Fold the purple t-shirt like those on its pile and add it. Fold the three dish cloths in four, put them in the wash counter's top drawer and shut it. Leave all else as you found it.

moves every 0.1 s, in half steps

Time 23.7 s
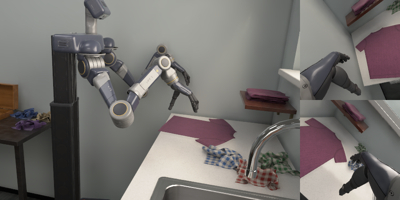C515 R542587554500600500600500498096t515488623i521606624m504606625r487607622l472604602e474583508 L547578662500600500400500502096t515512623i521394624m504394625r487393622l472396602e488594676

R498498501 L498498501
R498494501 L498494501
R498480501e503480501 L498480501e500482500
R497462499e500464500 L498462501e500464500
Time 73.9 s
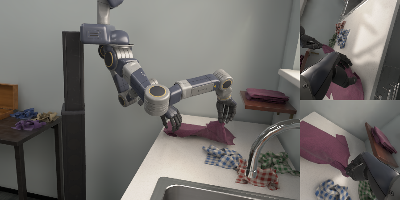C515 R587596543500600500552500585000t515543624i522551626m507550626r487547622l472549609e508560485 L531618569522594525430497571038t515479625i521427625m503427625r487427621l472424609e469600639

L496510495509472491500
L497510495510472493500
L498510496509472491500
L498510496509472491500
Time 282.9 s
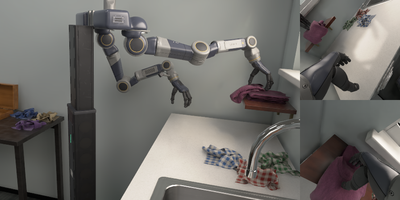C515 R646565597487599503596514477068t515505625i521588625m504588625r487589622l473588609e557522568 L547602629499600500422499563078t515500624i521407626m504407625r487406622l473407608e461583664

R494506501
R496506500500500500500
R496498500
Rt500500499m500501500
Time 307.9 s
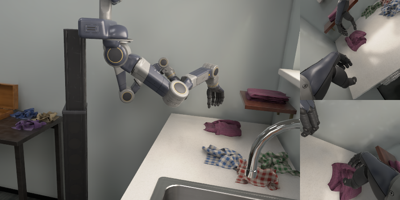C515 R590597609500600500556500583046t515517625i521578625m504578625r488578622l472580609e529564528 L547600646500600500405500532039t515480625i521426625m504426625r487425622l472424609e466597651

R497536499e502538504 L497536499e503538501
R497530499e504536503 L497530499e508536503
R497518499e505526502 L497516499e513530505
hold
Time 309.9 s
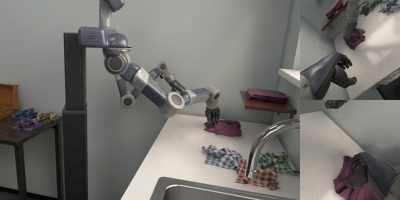C515 R591626610508600497528501596046t515517625i521578625m504578625r488578622l472580609e526577532 L547605646500600500405500532039t515480625i521426625m504426625r487425622l472424609e467605651

R497510499
R497502499
hold
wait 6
R498500496
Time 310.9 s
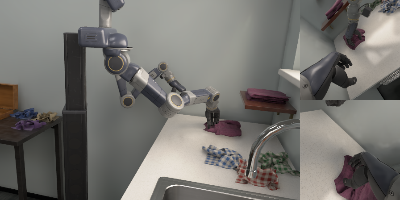C515 R591627610508600497528500596046t515517625i521578625m504578625r488578622l472580609e526578533 L547605646500600500405500532039t515480625i521426625m504426625r487425622l472424609e467605651

R498502496
R497506499
R498506501
R497506499
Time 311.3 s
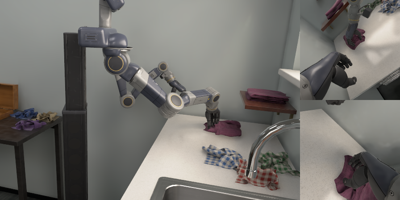C515 R591628610508600497528500596046t515516625i521577625m504577625r488578622l472580609e525578533 L547605646500600500405500532039t515480625i521426625m504426625r487425622l472424609e467605651

R497506499
R497506499
R497508499
Ri501500500
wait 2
Rm500501501
R494508496
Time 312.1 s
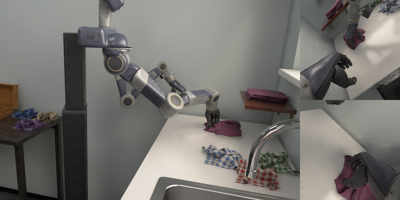C515 R591628610509600497528500596046t515516625i521577625m504577625r488578622l472580609e525578533 L547605646500600500405500532039t515480625i521426625m504426625r487425622l472424609e467605651

R488508495
R479508493
R471508490
R464508486t501500500
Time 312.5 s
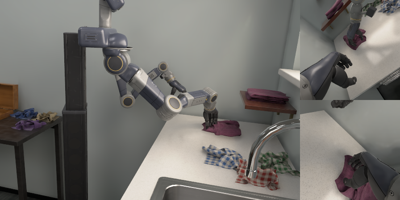C515 R587628609509600498528500596045t514517624i521577625m504578625r488578622l472580609e524581530 L547605646500600500405500532039t515480625i521426625m504426625r487425622l472424609e467605651

R459508484i499499500
R456508484
R456508484t502499500
R457508485t502498500
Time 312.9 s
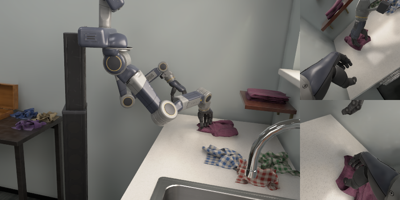C515 R579628606509600498528500596045t514518624i520577625m504578625r488578622l472580609e518585525 L547605646500600500405500532039t515480625i521426625m504426625r487425622l472424609e467605651

R457510485
R457510485t502498500i501500500
R457508485
R457508485i501501500
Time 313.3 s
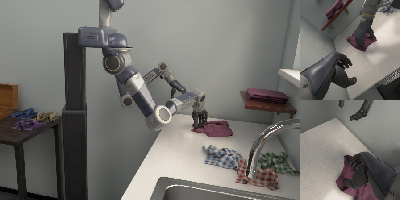C515 R571628603509600498528499596046t515516624i521577625m504578625r488578622l472580609e512590521 L547605646500600500405500532039t515480625i521426625m504426625r487425622l472424609e467605651

R456510484t502499500m501500501
R456508484
R457508485499498503500m500499501
R461508488t502499501
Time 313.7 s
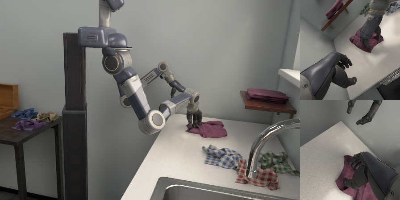C515 R563628600509600499527499596046t515516624i521578625m504577626r488578622l472580609e506594518 L547605646500600500405500532039t515480625i521426625m504426625r487425622l472424609e467605651

R465508488i499500500m500499500
R473508491
R481508494
R489508496i500499500
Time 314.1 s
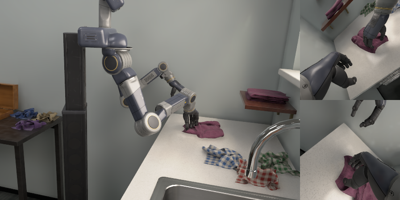C515 R558628599509600498527499596046t515516625i521578625m504577625r488578622l472580609e501597517 L547605646500600500405500532039t515480625i521426625m504426625r487425622l472424609e467605651

hold
Rm500501500
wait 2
Rm501501500
R494508496i501500500
R491508495500502500500
R485508492m500500501
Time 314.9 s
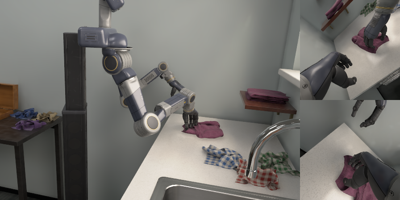C515 R558628599509600498528499596046t515517625i521577625m505578625r488578622l472580609e500597517 L547605646500600500405500532039t515480625i521426625m504426625r487425622l472424609e467605651

R476508487499504503500t503498500
R468508485499504503500
R464508482498506501500
R461508484498506501500
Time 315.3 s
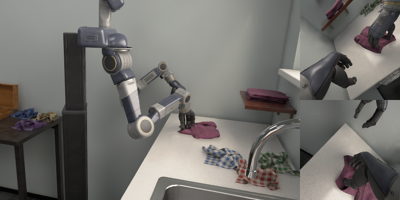C515 R552628595509600497532500595046t516516624i522577625m504578625r488578622l472580609e494600517 L547605646500600500405500532039t515480625i521426625m504426625r487425622l472424609e467605651

R459508489499506503500i499500500
R460506495499506503500
R461506501
R460506504498502501500t501499500
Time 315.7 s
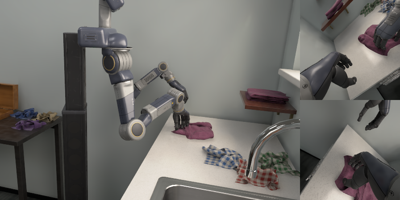C515 R544628595508600497535500594047t516515624i521577625m504577625r488578622l472580609e485604518 L547605646500600500405500532039t515480625i521426625m504426625r487425622l472424609e467605651

R461506506498502501500t501500500
R459506507499502503500
R459506507
R459506507498502501500t500501500m499500500
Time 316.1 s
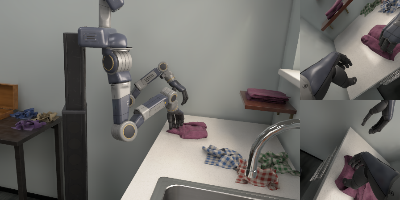C515 R536628596508600497536500593047t516515624i521577625m504577625r488578622l472580609e476607523 L547605646500600500405500532039t515480625i521426625m504426625r487425622l472424609e467605651

R457508508
R457506508i501501500m500501500
R461506508499502503500
R470506506m501501501
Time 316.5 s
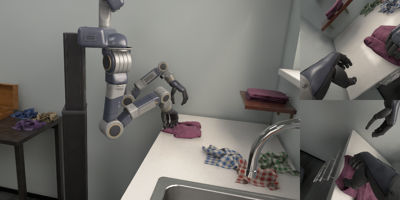C515 R528628598508600497538500593046t514516624i521578625m504577625r488578622l472580609e459609537 L547605646500600500405500532039t515480625i521426625m504426625r487425622l472424609e467605651

R476506505
R486506503t502500500
R493506499
Ri500499500
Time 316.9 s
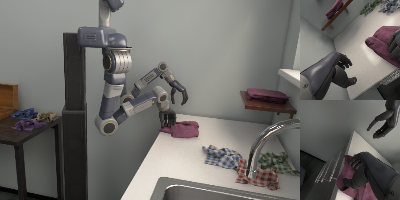C515 R526628599508600497538500593046t515516624i521578625m504577625r488578622l472580609e453608544 L547605646500600500405500532039t515480625i521426625m504426625r487425622l472424609e467605651

hold
Rt502500501
hold
hold
hold
Rm501501501
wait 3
Ri499500500
Rt501499499m500501500
hold
hold
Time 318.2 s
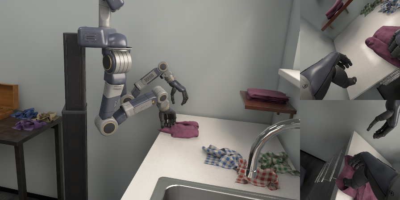C515 R526628599508600497538500593046t515516624i520577625m504577625r488578622l472580609e453608544 L547605646500600500405500532039t515480625i521426625m504426625r487425622l472424609e467605651

Rt501499500m500501501
hold
Re505502487
Ri501500501m500501501e511502477
Rt500501501i501499501m500500501r500499500l500499500e512504479 Lt500501500i500498500m500498500r500499500l500499500
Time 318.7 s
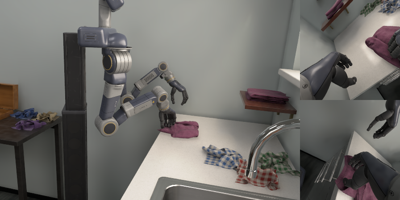C515 R526628599508600497538500593046t515516624i521577626m504577625r488578622l472580609e454608542 L547605646500600500405500532039t515480625i521426625m504426625r487425622l472424609e467605651

R496500497t500504500i500498500m500499500r500494500l500494500e516504479 Lt500502500r500498500l500498500
R496492497t500510499i500494499m500497500r500493500l500493500e524504472
R499474498t501512498i500493498m500495499r500494500e549504458
R499454498t500506499i500496499r500496500l500497500e577502440
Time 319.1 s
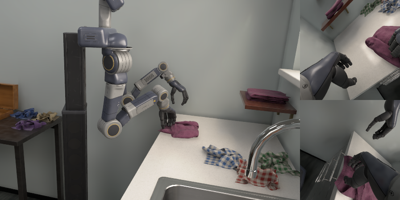C515 R526625599507600496538501593033t516525623i521571625m504574625r488571622l472573609e459609536 L547605646500600500405500532043t515482625i521424625m504424625r487423622l472422609e467605651

R497450499500504500500t499493501i500505500m500502500r500505500l500505500
R498458496501512502500i500506501l500506500 L496500497499502498500
R498474496503512501500 L496500497
hold
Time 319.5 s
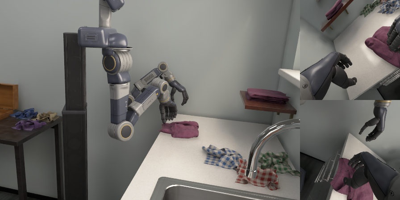C515 R526617598507600497543500590042t515519624i521576625m504576625r488576622l472578609e471608528 L547605645501600499406501533043t515482625i521424625m504424625r487423622l472422609e467605651

R497498499
hold
hold
R498498496500502500500
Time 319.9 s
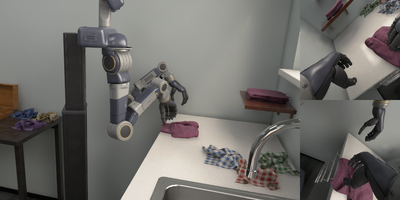C515 R526617598507600497544500590043t515518624i521576625m504576625r488576622l472578609e471608528 L547605646501600499406501533043t515482625i521424625m504424625r487423622l472422609e467605651

R498496492501506502500 L496498495499502498500
R500492482501514502500 L494498492499504498500
R501488475503520501500 L492500488499504498500
R501484470504526503500 L489500483499506498500
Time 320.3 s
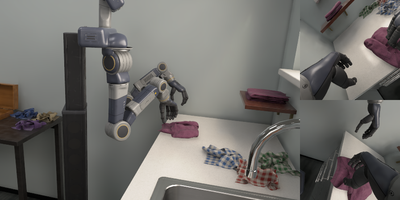C515 R527615595505600497552499585043t515518624i521576625m504576625r488576622l472578609e466609531 L547605644502600499406502535043t515482625i521424625m504424625r487423622l472422609e466606651

R501484466502530504500 L487500478500508496500
R503488465502530504500 L488502475500508496500
R504490467504530503500 L486504471498506496500
R504492467502530504500 L485502469498506496500
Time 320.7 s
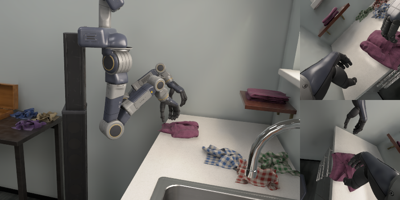C515 R528612588502600499570499571043t515518624i521576625m504576625r488576622l472578609e459609536 L544606639504600498409505540043t515482625i521424625m504424625r487423622l472422609e463607649

R505494469502530504500 L485502469498508496500
R506496471503530501500 L484504468498510496500
R505498473503530496500 L482506464497512495500
R503500474502530495500 L482508458496514493500
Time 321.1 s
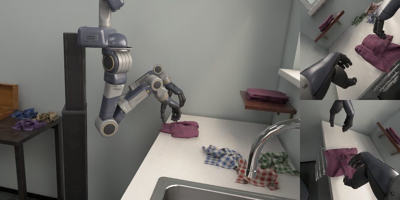C515 R529611582501600501585498553043t515518624i521576625m504576625r488576622l472578609e451608542 L541607632507600496412508547043t515482625i521424625m504424625r487423622l472422609e458608647

R501500475502530495500e446484544 L480512454495516494500
R503502474502530495500e450482538 L478514451495516494500
R504502476502530495500e455480531 L477516449496516493500
R504504480502526495500e461482521 L479516448497514495500
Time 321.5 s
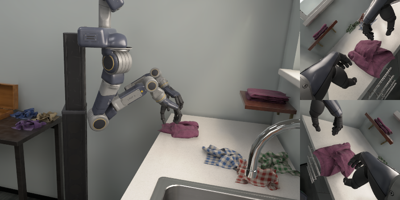C515 R530612576505600502594494532043t515518624i521576625m504576625r488576622l472578609e440604551 L537610621512599492419514557043t515482625i521424625m504424625r487423622l472422609e451609644

R503504483502522495500e473488509 L482514453496512497500
R501504488500516496500e483494502 L486510467496508497500
R501502493501512497500e489496501 L489508478498506496500
hold
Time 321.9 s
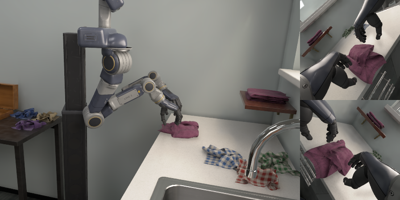C515 R531613574508600502598491520043t515518624i521576625m504576625r488576622l472578609e436602552 L534612613513599489423517562043t515482625i521424625m504424625r487423622l472422609e446609643

L498500496
hold
R497498499
R499498498t500503500i500497500m500497500r500497500l500497500 Lt500497500i500503500m500503500r500503500l500503500
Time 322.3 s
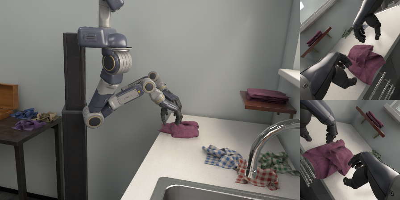C515 R531612574508600502598491519043t515518624i521576625m504576625r488576622l472578609e436602552 L535613613514598489424517562043t515482625i521424625m504424625r487423622l472422609e446609643

R505500497498502501500t501506500m500499500 L497500499498498496500t500494499i500502500m500501500
R516500497498506501500t500502500m500498500 L496504497495494494500t500498500i500502500m500502500l500502500
R530502494496512502500t501506499i500497500m500498500 L494510496492490488500
R539508492497516504500t500499500i500499500m500499500 L493514495489486483500
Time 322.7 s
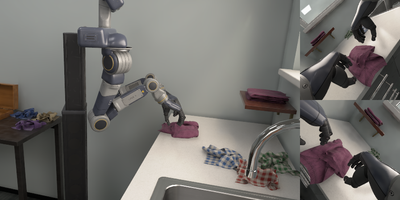C515 R536613573507600499599493513034t515524624i521572625m504573625r488574622l472576609e443605549 L534614612521597486422525557038t515479624i521427625m504427625r487426622l472424609e440609641

R540512491498518505500 L495516494488484479500
R534516492496518506500i500501500 L493518495487484478500
R525520492495518504500e589508409 L493520495487484478500
R517522494495518504500t500499500e571498432 L494522496488484479500
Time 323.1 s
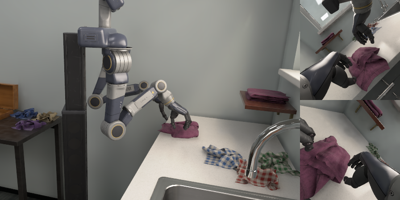C515 R543617571503600496600497499037t515521624i521573625m504573625r488574622l472576609e462609533 L534618610538590480421543544038t515480625i521427625m504427625r487426622l472424609e423605635

R509524500497514504500e534498470 L495524498490488485500
R504526503498508501500 L496524502493492490500
R500526500498504501500 L497520504
R498520501500502500500 L496514502499498498500
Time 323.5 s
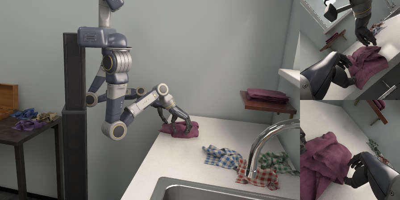C515 R544623571501600494600499493038t515521624i521573625m504573625r488574622l472576609e464609532 L534623611545587478422550538038t515480625i521427625m504427625r487426622l472424609e416602633

R498512501
hold
hold
hold
hold
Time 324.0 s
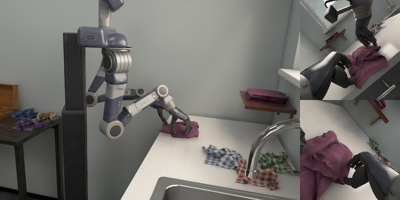C515 R544624571501600494600499493038t515521624i521573625m504573625r488574622l472576609e460609536 L534623611545587478422550538038t515480625i521427625m504427625r487426622l472424609e415602633

hold
hold
L499498498
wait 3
R497500499 L501500497
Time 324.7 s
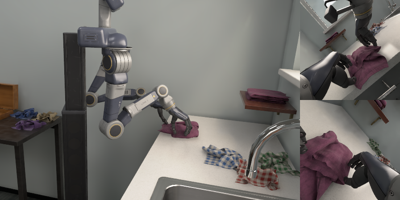C515 R544624571501600494600499493038t515521624i521573625m504573625r488574622l472576609e460609536 L534623610545587478422550538038t515480625i521427625m504427625r487426622l472424609e415602633

R497502499 L505500497
R497504499 L509498496
R498504501 L511498495
R500506500 L513500494
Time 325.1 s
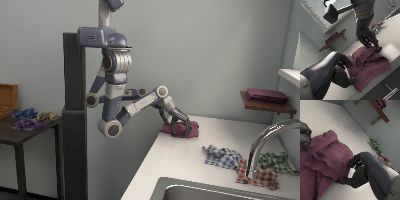C515 R544625571501600494600499493038t515521624i521573625m504573625r488574622l472576609e458609538 L536623610545587478422550538038t515480625i521427625m504427625r487426622l472424609e418603634

R499506498 L514500493
R497506499 L514500493
R496506502 L513500494499500498500
R498504501 L511498495
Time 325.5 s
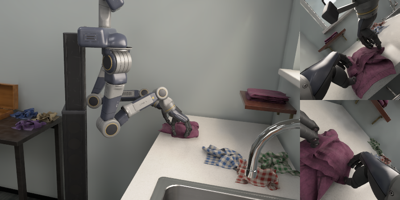C515 R544627571501600494600499493038t515521624i521573625m504573625r488574622l472576609e456608540 L540623608545587478422550537038t515480625i521427625m504427625r487426622l472424609e421605635

R497502499 L507498496
hold
R497500499 L499500498
hold
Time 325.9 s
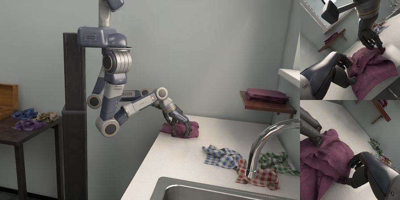C515 R544627571501600494600499493038t515521624i521573625m504573625r488574622l472576609e455608541 L541623608545586478422550537038t515480625i521427625m504427625r487426622l472424609e422605636

hold
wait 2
R500500500
R500502500
R497504499
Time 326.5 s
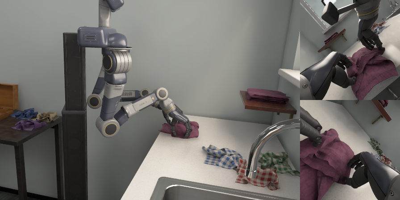C515 R544627571501600494600499493038t515521624i521573625m504573625r488574622l472576609e455608541 L541623608545586478422550537038t515480625i521427625m504427625r487426622l472424609e422605636

hold
R498502501
R498502501
hold
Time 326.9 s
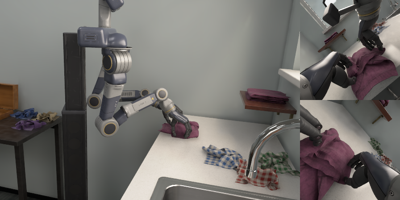C515 R544628571501600494600499493037t515521624i521573625m504573625r488574622l472576609e454608542 L541623608545586478422550537038t515480625i521427625m504427625r487426622l472424609e422605636

R497502499
hold
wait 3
R500504500
hold
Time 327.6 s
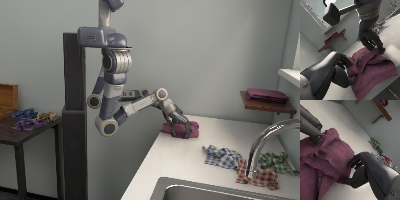C515 R544628571501600494600499493038t515521624i521573625m504573625r488574622l472576609e453608542 L541623608545586478422550537038t515480625i521427625m504427625r487426622l472424609e422605636

Rt501499501
hold
R497506499
hold
hold
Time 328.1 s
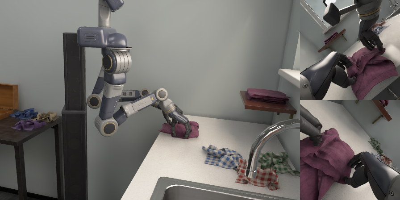C515 R544628571501600495600499493037t515522625i521573625m504573625r488574622l472576609e453608542 L541623608545586478422550537038t515480625i521427625m504427625r487426622l472424609e422605636

R500506500
hold
Rt501498500
Rt501501500i500499500m500499500r500498500l500498500
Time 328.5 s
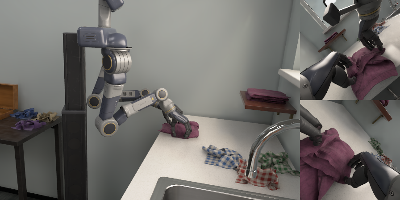C515 R544628571501600495600499493037t515521624i521573625m504573625r488573622l472576609e454608542 L541623608545586478422550537038t515480625i521427625m504427625r487426622l472424609e422605636

Rt500505500i500495500m500496500r500494500l500495500
R500504500l500495500
Rt500505500i500495500m500496500r500494500l500495500
Rt501505500i500495500m500496500r500494500l500495500
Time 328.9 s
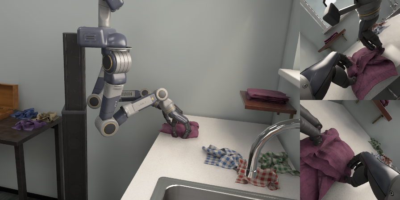C515 R544628571501600494600499493029t514525625i521568625m504569625r488566622l472569609e454608542 L541623608545586478422550537038t515480625i521427625m504427625r487426622l472424609e422605636

Rt501505500i500495500m500496500r500494500l500495500
Rt501506500i500495500m500496500r500494500l500495500
Rt501506500i500494500m500496501r500494500l500495500
Rt500506500i500494500m500496501r500494500l500495500
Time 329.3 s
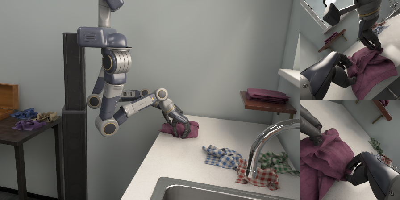C515 R544628571501600494600499493017t515530625i521561626m504563626r488558622l472563609e454608542 L541623608545586478422550537038t515480625i521427625m504427625r487426622l472424609e422605636

Rt500506500i500494500m500495500r500494499l500495500
Rt500506500i500494500m500494500r500494499l500495500
Rt501506500i500493500m500494500r500495500l500495500
Rt501506500i500493500m500494500r500496500l500495500
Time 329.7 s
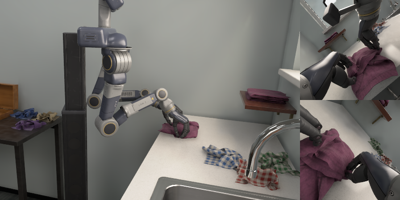C515 R544628571501600494600498493005t514536625i521555627m504556626r488552622l472556609e454608542 L541623608545586478422550537038t515480625i521427625m504427625r487426622l472424609e422605636

Rt501507499i500492498m500494499r500495500l501495500
Rt501508499i500492498m500494499l501495500
Rt501504499i500495498m500494499l500495500
Ri500497499m500493499
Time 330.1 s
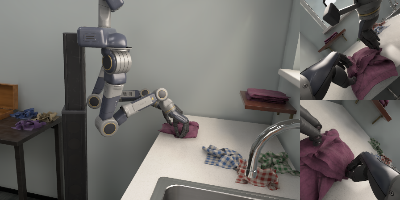C515 R544628571501600494600498493001t514536626i522553626m504553627r488547622l472550609e454608542 L541623608545586478422550537038t515480625i521427625m504427625r487426622l472424609e422605636

Rt501508498i499495499m500497499
Rt503524491i498487495m501494496
Rt505538482i497479490m501491494
Rt507545475i497475488m501487493
